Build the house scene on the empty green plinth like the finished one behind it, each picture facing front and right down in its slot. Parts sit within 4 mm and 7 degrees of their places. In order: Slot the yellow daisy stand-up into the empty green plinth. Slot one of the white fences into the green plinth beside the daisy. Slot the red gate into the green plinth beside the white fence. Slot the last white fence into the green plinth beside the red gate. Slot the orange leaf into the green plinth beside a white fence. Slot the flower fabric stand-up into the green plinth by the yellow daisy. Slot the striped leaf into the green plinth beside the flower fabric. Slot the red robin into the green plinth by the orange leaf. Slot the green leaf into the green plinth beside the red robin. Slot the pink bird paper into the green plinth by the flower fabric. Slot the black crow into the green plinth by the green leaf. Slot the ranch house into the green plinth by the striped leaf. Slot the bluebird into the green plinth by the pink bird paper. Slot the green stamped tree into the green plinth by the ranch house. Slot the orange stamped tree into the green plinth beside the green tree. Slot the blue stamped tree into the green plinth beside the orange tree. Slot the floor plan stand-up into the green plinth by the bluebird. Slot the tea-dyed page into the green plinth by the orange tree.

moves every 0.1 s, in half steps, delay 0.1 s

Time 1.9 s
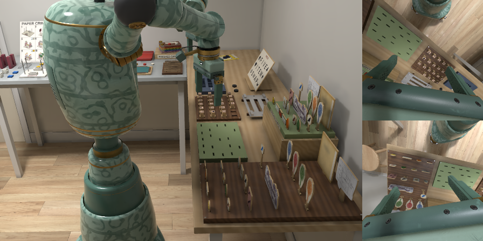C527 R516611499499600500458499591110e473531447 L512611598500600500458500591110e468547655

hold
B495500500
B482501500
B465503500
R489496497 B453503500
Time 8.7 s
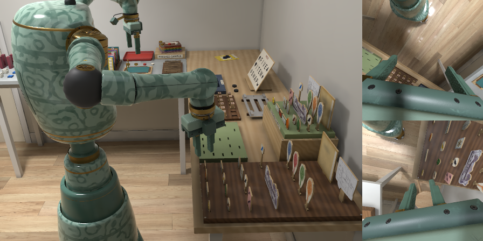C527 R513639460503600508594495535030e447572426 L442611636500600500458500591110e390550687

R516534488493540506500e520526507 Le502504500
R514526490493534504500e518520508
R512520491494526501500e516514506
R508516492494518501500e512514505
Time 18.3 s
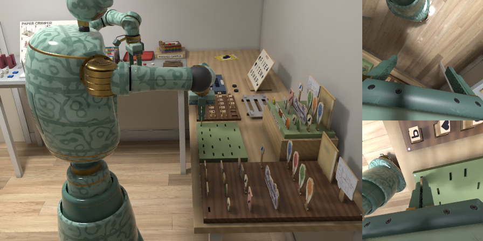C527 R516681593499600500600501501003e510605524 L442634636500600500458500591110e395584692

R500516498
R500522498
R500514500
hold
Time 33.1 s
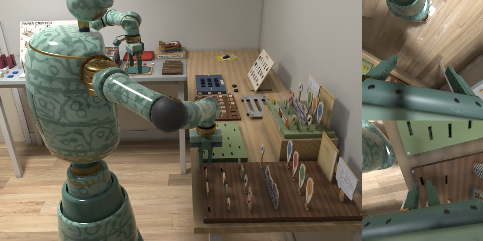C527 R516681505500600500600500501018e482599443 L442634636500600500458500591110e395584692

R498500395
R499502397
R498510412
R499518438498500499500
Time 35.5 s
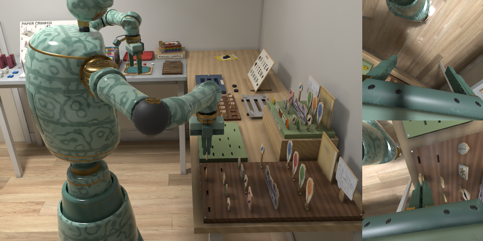C527 R516665505500600499600500501003e482596443 L442634636500600500458500591110e396584692

R501526611e583502576
R499526612e579502585
R501524609
R500526607
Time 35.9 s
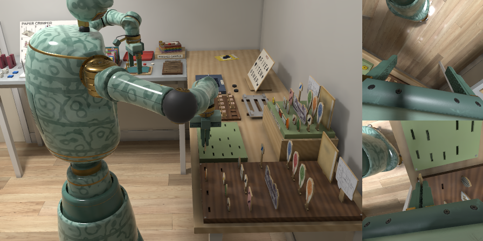C527 R516670528500600498600500501003e499597461 L442634636500600500458500591110e396584692

R500528607
R501528593
R499526570
R501520543
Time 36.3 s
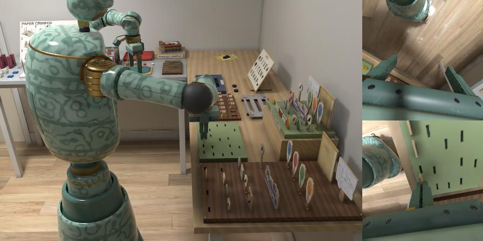C527 R516676547500600498600500501003e508601478 L442634636500600500458500591110e396584692

R501510518
hold
hold
hold
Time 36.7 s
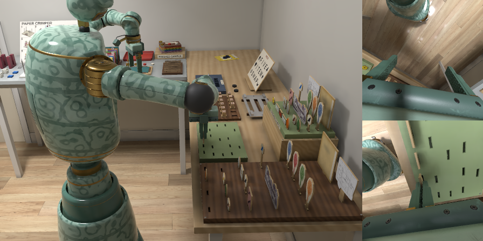C527 R516677550500600499600500501003e509602480 L442634636500600500458500591110e395584692

R500498500500500502500
R500502500
R500514498
R499526496
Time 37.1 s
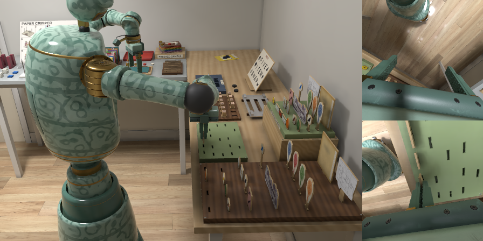C527 R516679550499600499600501501003e509603481 L442634636500600500458500591110e395584692

R500526498
R500520498
R500518500
R500518500
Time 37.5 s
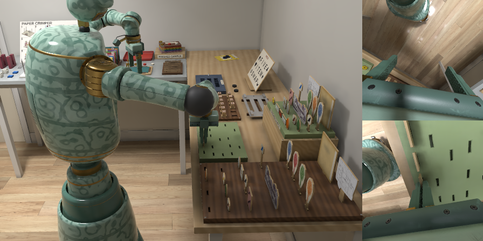C527 R516683549499600500600501501003e509605481 L442634636500600500458500591110e395584692

R500512500
hold
hold
R500504498500500500515
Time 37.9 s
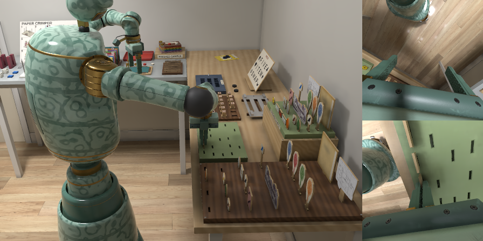C527 R516684549499600499600501501003e509606481 L442634636500600500458500591110e395584692

hold
hold
hold
R499496496
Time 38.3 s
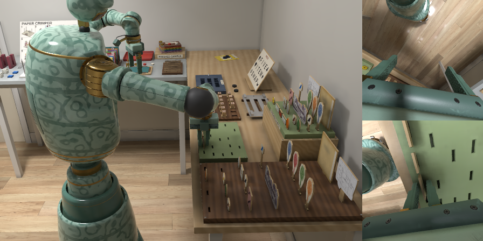C527 R516685549499600499600501501018e509606481 L442634636500600500458500591110e395584692

R498486476
R499476449
R499476422
R498482402500500500503
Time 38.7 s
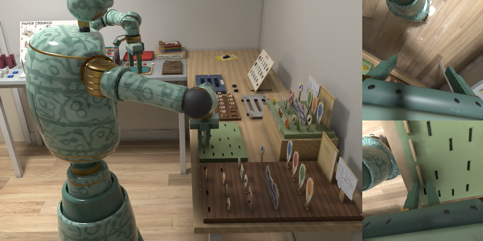C527 R516682540499600500600501501018e505603472 L442634636500600500458500591110e395584692

R498486393
R497488391
R497490391
R497490391
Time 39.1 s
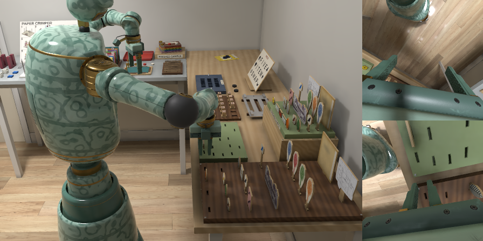C527 R516679520500600500600500501021e496601457 L442634636500600500458500591110e395584692

R496494396
R497498400
R498508420
R500514442
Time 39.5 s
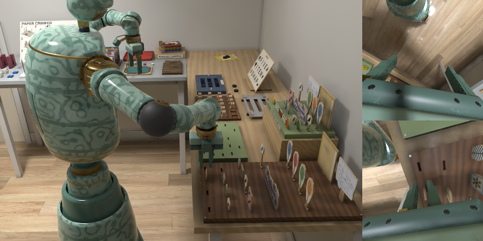C527 R516679498499600500600501501021e479599440 L442634636500600500458500591110e395584692

R499512471
hold
hold
hold
hold
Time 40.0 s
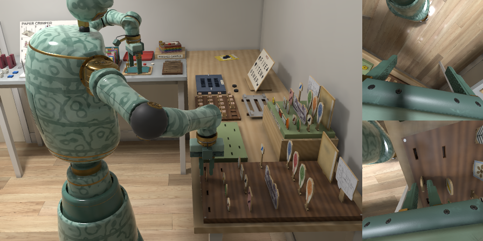C527 R516680494499600500600501501021e476598439 L442634636500600500458500591110e395584692

R500500500500500500479
hold
hold
hold
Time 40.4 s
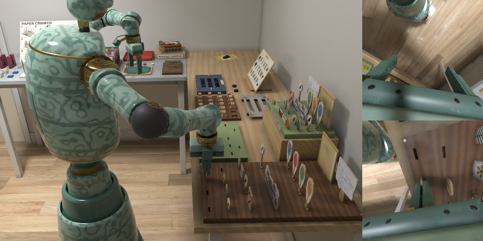C527 R516680494499600500600501501003e477599439 L442634636500600500458500591110e395584692

R500494500
R500474500
R500448500
R499424504
